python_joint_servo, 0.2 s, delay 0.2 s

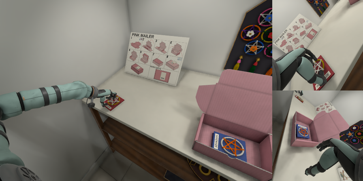R joints 33 61 -3 110 107 -95 16, 498 -300 922, 0 0 -100, 71 71 0, 70, tips 12 -2 104, 18 81 106, 3 80 105. L joints 13 91 -23 97 104 -28 -5, 493 470 826, 12 -4 -99, -95 28 -12, 23, tips 13 -15 91, 14 -64 92, 5 -37 62. Torso joints 196. Base. Head 32 31. Camera 166 47 1325, 62 45 -65, 52 -85 -10
right.servo_j([0.572, 1.071, -0.058, 1.915, 1.873, -1.664, 0.278])
right.gripper.move(0.070)
right.move_thumb(0.012, -0.002, 0.104)
right.move_index(0.018, 0.081, 0.106)
right.move_middle(0.003, 0.080, 0.105)
left.servo_j([0.220, 1.582, -0.405, 1.694, 1.814, -0.496, -0.080])
left.gripper.move(0.023)
left.move_thumb(0.013, -0.015, 0.091)
left.move_index(0.014, -0.064, 0.092)
left.move_middle(0.005, -0.037, 0.062)
torso.move(0.196)
base.move(0.000, 0.000, 0.000)
head.move(0.552, 0.549)

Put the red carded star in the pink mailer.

right.servo_j([0.572, 1.072, -0.059, 1.914, 1.872, -1.665, 0.276])
right.gripper.move(0.069)
right.move_index(0.018, 0.081, 0.105)
left.servo_j([0.188, 1.586, -0.404, 1.639, 1.812, -0.465, -0.072])
left.gripper.move(0.022)
